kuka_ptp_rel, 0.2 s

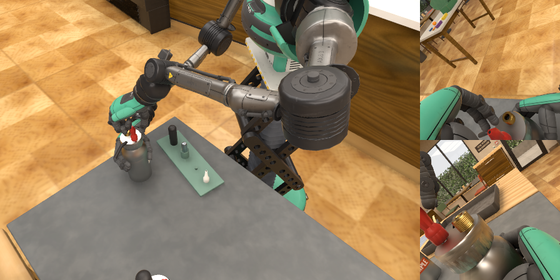R joints 26 -2 -42 57 103 -33 -15, 459 201 92, -29 92 -26, 95 30 1, 49, tips 16 13 123, 21 75 125, 5 78 124, -12 82 121, -27 86 108. L joints 104 69 -116 124 55 -49 55, 449 196 219, 0 -1 -100, -96 26 0, 28, tips 15 -25 124, 24 -69 125, 6 -69 125, -10 -41 66, -22 -39 60. Torso joints 361. Base. Camera 355 781 794, -12 -66 -74, -98 18 1

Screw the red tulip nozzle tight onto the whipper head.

R: GRIP(33.6)
L: PTP_REL {A1 -2.92, A2 -5.68, A3 3.10, A4 1.08, A5 -5.87, A6 -16.23, A7 25.29}
L: GRIP(28.7)
